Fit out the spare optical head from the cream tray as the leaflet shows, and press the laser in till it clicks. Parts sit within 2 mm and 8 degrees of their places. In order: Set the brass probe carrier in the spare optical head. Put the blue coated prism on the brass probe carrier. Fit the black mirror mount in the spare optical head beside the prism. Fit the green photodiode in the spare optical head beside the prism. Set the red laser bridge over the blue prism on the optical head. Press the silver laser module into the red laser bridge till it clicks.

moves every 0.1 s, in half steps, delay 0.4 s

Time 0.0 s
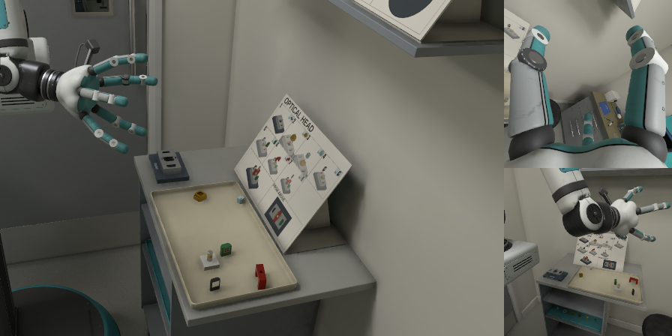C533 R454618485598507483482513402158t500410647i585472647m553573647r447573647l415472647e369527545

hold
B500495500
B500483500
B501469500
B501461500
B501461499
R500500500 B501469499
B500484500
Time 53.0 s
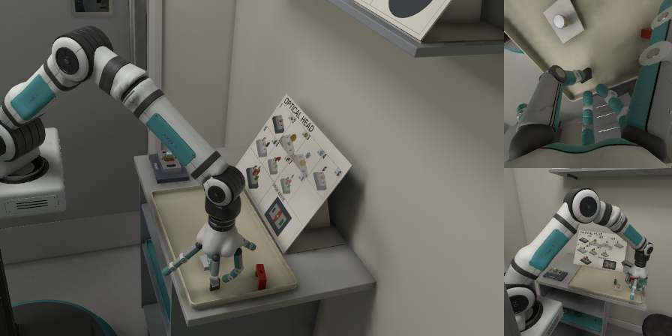C533 R500723485500600500548500412027t500478647i613463629m513518647r487517647l387463629e420609521

R498496502
hold
R498498502
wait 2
R494504500500502500500
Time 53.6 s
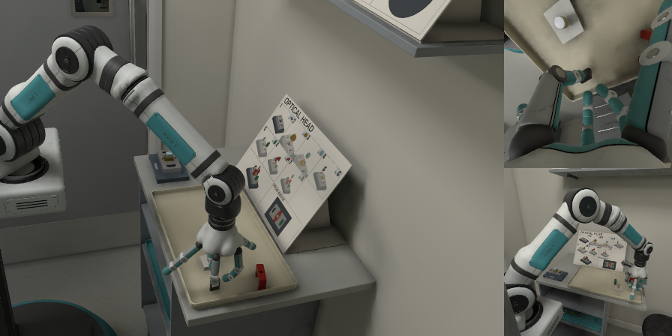C533 R500723485500600500548500412027t500478647i613463629m513518647r487517647l387463629e420609522

R492510500500504500500
R492518498
R496522498498502500500
R498520500
R498514502500500500500
hold
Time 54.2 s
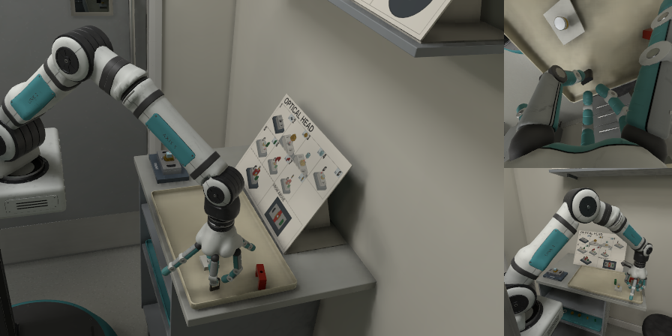C533 R499726485500600500546500411027t500478647i613463629m513518647r487517647l387463629e420609521

hold
R498498500
hold
Rt500502500m499499500r501499500
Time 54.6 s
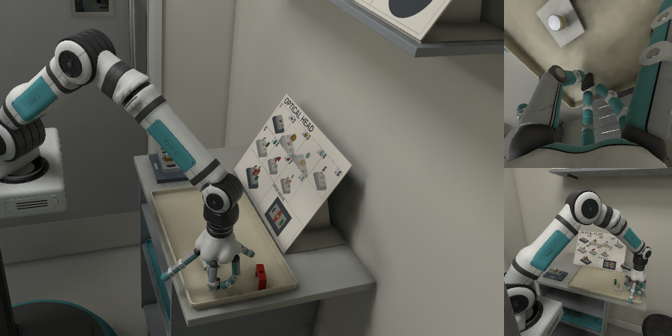C533 R499729485500600500546500411027t500478647i613463629m513518647r487517647l387463629e422611521

Rt500506500m497496500r503496500
hold
Rt500506500m497496500r503496500
Rt500506500m497496500r503496500
Rt500506500m497496500r503496500
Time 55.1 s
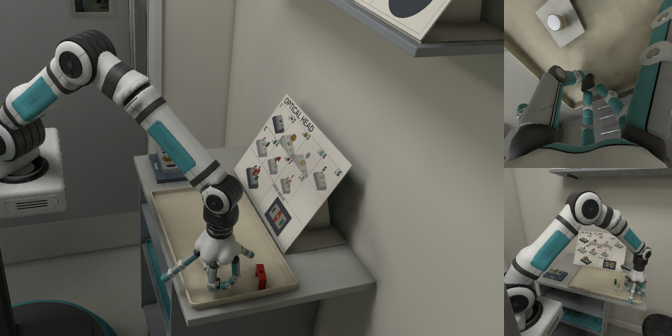C533 R499729485500600500546500411025t500480647i613463629m512517647r488516647l387463629e422611521

Rt500506500m497496500r503496500
Rt500501500m497495500r504495500
Rt500505497m498497498r502497498
Rt500510494i497501503m496494495r504493495l503501503
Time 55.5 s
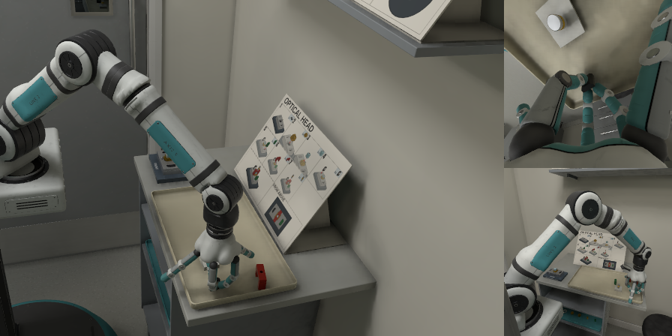C533 R499729485500600500546500411012t500487647i613463629m509512647r491512647l387463629e422611521

Rt500515490i494502506m494491492r506491492l506502505
Ri493503506r506490493l506502506
Rt500514492i493503506m494490494l506502505
Ri494502505l506502505
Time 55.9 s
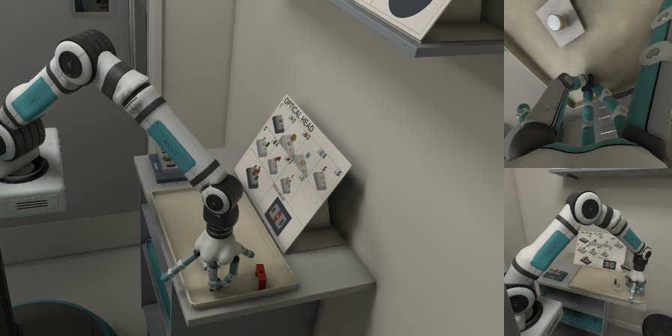C533 R499729485500600500546500411009t500488647i613463629m507511647r493510647l387463629e422611521

Ri494502505m495490494l506502505
Ri494502504r505489494l506502505
Ri497501502
R498496500
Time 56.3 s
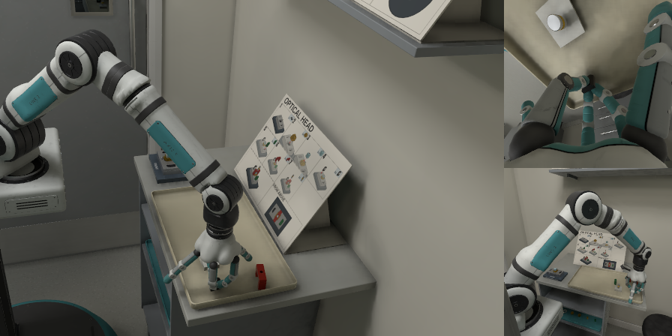C533 R499729485500600500546500411008t500490647i604466637m507511646r493510646l396466636e422611521

R498484500i497501502
R496470504
R490452518498500496500
R485438536496500492500
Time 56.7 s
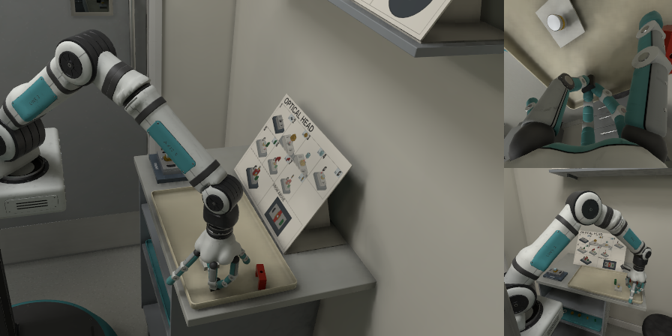C533 R499729485500600500546500411008t500490647i600468640m507511646r493510647l400467640e422611521

R475436561494502482500
R468444579493502474500
R464454589493502470500
R462462593495502470500
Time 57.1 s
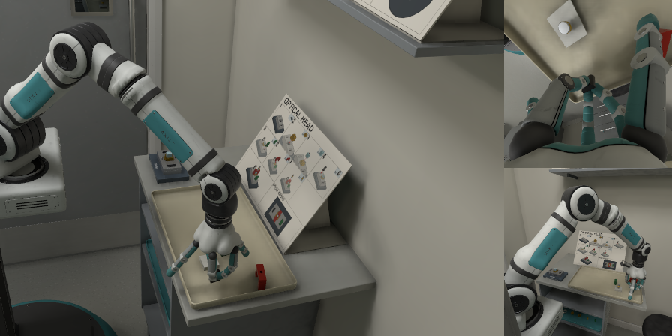C533 R498720489503600498546497411008t500490647i597469642m507511646r493510647l400468640e416605525

R462470595497502472500
R462476595501502474500
R462482595506502478500m496489494r505488493
R462484595508500482500
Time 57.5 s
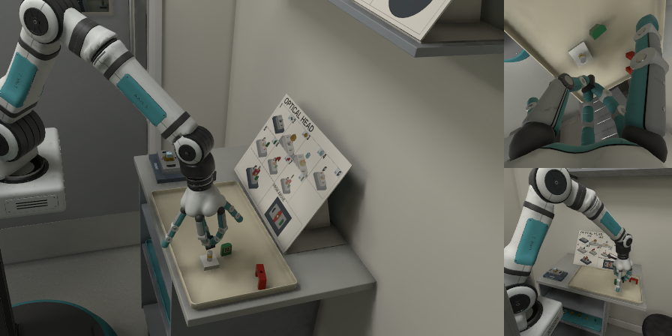C533 R492710507524597493542483411008t500490647i596469642m507511646r493510647l400468640e396592537

R464486597510500488500
R464488597512500494500
R466490597514498498500
R466492597516498500500
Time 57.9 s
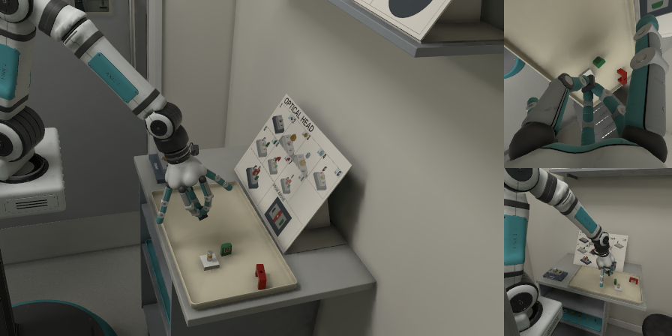C533 R484705529540591494537478410008t500490647i596469642m507510646r493510647l400468640e378587544

R466494597516500502500
R466496597514500504500
R466500597514498506500
R466502597514498508500
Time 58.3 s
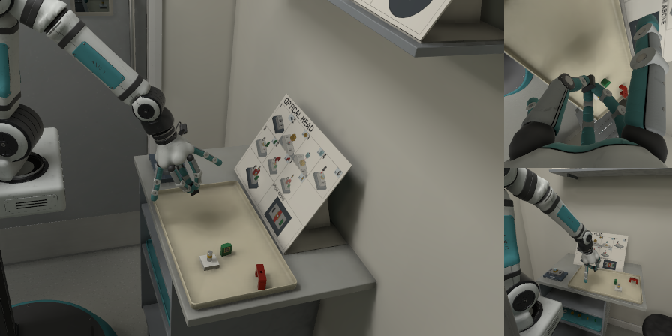C533 R477703551544590503537485408008t500489647i596469642m507510646r493510647l400468640e367586546

R466502597514498512500
R466504599512500516500
R468506599506500520500m496489494r504488493
R470508599503500524500
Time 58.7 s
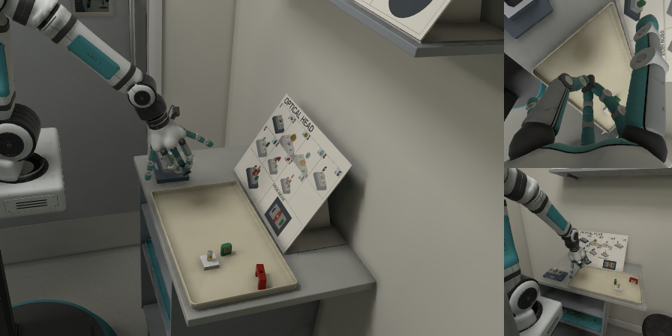C533 R469703572541590512537495407008t500489647i596469642m507510646r493510647l400468640e363586545

R470512597499500528500
R470516597495500530500
R470522597491500530500
R472528593489502530500
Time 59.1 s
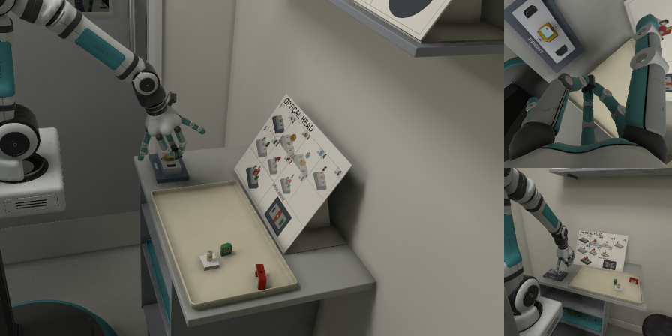C533 R461705597526595516537505407008t500489647i596469642m507510646r493510646l400468640e369586547

R476536581489502524500
R479540562490500518500
R487536534494500510500
R494528512m497489494r503488493
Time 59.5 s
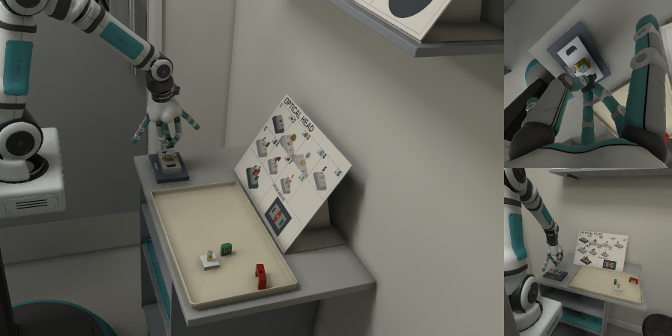C533 R454711618505600508534506406008t500489647i596469642m507510646r493510646l400468640e383589559

R498514500
R498504498
hold
hold
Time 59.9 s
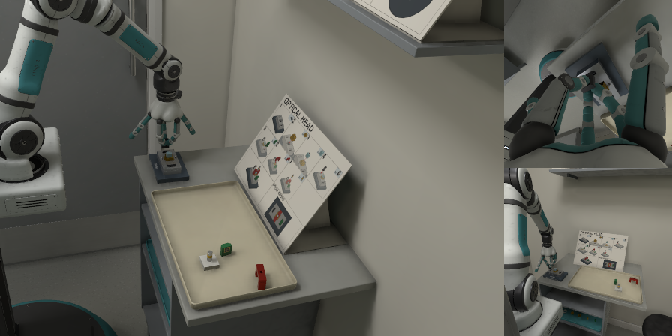C533 R451718625499600503534504406008t500489647i596469642m507510646r493510646l400468640e391593568

hold
hold
R500498494
hold
R500498496
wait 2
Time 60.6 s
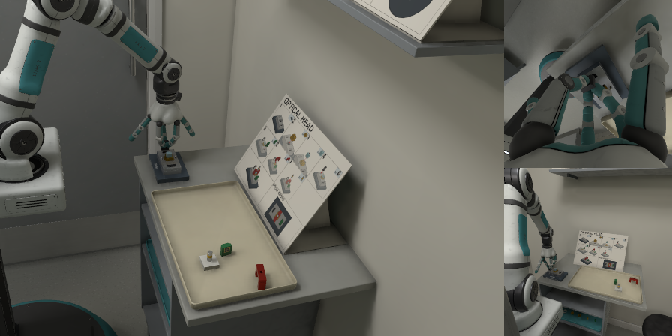C533 R451719625499600504534504406008t500489647i596469642m507510646r493510646l400468640e392593568

R502498496498498500500
R506498496498496502500
R506502498498496502500t500514491m498489495
R502504498498498502500
R500502498
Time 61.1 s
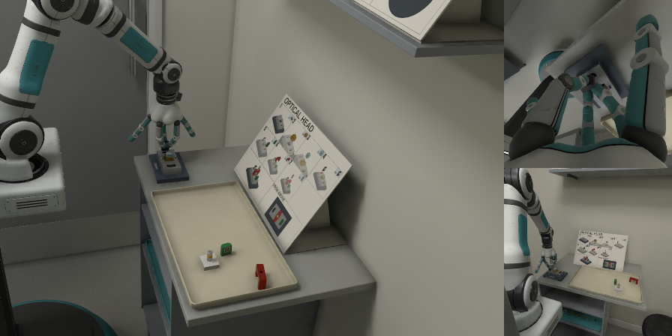C533 R451719624499600504534504406008t500489647i596469642m507510646r493510646l400468640e392593569

R500500498
hold
hold
hold
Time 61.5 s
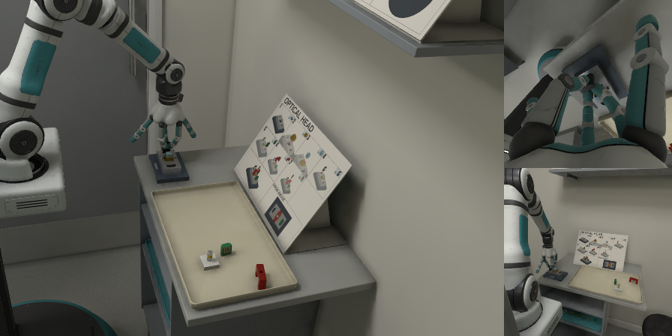C533 R452719624497600502536503407008t500489647i596469642m507510646r493510646l400468640e394594570

R498500496
R498504496
R498506496
R498506498r502488494
R498506498
R500506498
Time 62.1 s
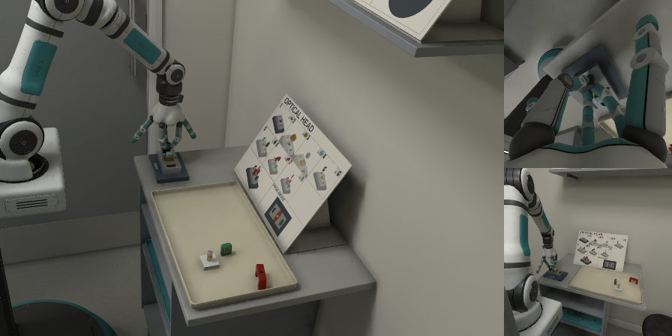C533 R452720624497600502536503407007t500489647i596469642m507510646r493510646l400468640e394594570

R500504498
hold
hold
Rt500511493m498492496r502491495
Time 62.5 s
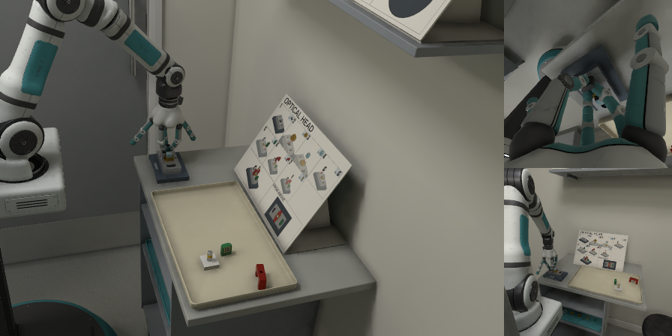C533 R452722624497600502536503407008t500489647i596469642m507510646r493509646l400468640e395595571

R498500498t500504498m499497499r501497499
Rt500499500m500501500r500501500
Rm501501500r499501500
Rt500499500
Rm501500500r499501500
